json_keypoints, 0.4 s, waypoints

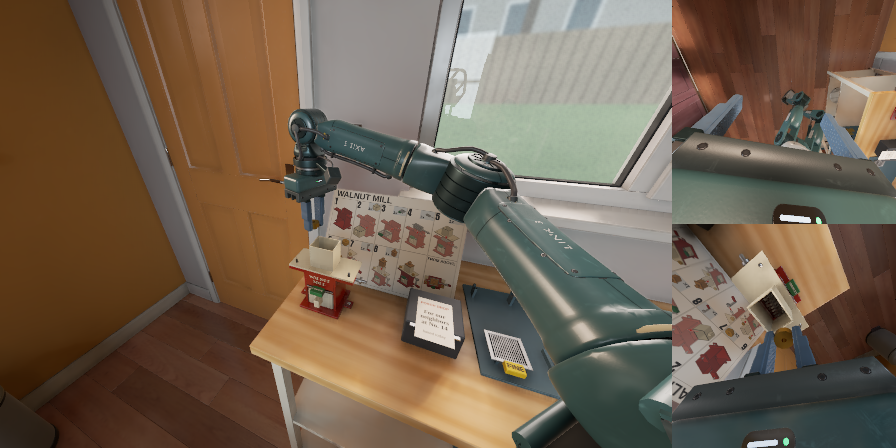R 566 -152 249, -1 0 -100, -44 90 0, 24. L 268 469 427, 0 0 -100, 50 -87 0, 110. Base. Head -21 29. Camera 114 -33 499, 82 -32 -48, -36 -93 0
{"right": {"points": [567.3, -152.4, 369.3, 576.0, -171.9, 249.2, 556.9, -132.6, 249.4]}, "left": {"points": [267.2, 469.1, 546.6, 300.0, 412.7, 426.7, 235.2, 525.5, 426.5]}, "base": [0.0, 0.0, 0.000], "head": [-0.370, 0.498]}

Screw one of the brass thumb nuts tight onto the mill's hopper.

{"right": {"points": [593.8, -107.2, 311.5, 601.5, -121.8, 191.5, 585.7, -91.5, 191.6]}, "left": {"points": [267.3, 469.2, 546.3, 300.0, 412.7, 426.5, 235.2, 525.4, 426.2]}}
